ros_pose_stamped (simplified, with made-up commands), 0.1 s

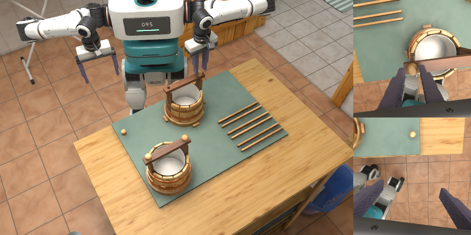R 351 -199 264, 0 0 -100, 30 -95 0, 122. L 333 223 263, 0 0 -100, 48 -88 0, 32. Base. Camera 1321 109 1282, -58 0 -81, 4 100 -2
right_pose: {position: {x: 0.3511, y: -0.1994, z: 0.2643}, orientation: {x: -0.988, y: -0.154, z: 0.000, w: 0.002}}
right_gripper: {position: 0.1221}
left_pose: {position: {x: 0.3331, y: 0.2226, z: 0.2633}, orientation: {x: -0.969, y: -0.246, z: -0.001, w: 0.000}}
left_gripper: {position: 0.0320}
base: {forward: 0.0000, left: 0.0000, turn_left: 0.000}

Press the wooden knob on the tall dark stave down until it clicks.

right_pose: {position: {x: 0.3511, y: -0.1995, z: 0.2640}, orientation: {x: -0.988, y: -0.155, z: 0.000, w: 0.002}}
left_pose: {position: {x: 0.3331, y: 0.2226, z: 0.2603}, orientation: {x: -0.969, y: -0.246, z: -0.001, w: 0.000}}
